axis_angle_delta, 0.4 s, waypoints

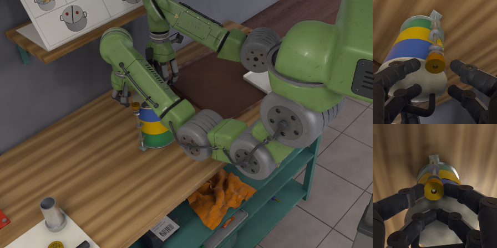R 618 -59 188, 1 8 -100, -98 18 0, 17, tips 19 -18 145, 18 16 146, -18 6 145, -18 -3 146. L 629 55 196, 16 -30 -94, 88 48 0, 35, tips 18 26 146, 18 -25 147, -18 -25 147, -18 25 146. Base. Camera -103 784 997, 45 -59 -67, -83 -56 -6

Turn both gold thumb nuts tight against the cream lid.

right position: 0.0 0.0 -0.1; rotation: -0.96 0.24 -0.11 0.1; gripper: 0.2; thumb: 0.0 3.0 -1.6; index: 0.2 -4.4 -3.1; middle: 0.0 -4.2 -3.3; ring: 0.0 4.2 -3.5
left position: 0.0 0.0 0.0; rotation: 0.09 0.03 1.00 0.1; gripper: 2.5; thumb: 0.0 -0.4 0.0; index: 0.0 0.5 0.0; middle: 0.0 0.5 0.0; ring: 0.0 -0.4 0.0
base: 0.0 0.0 0.0
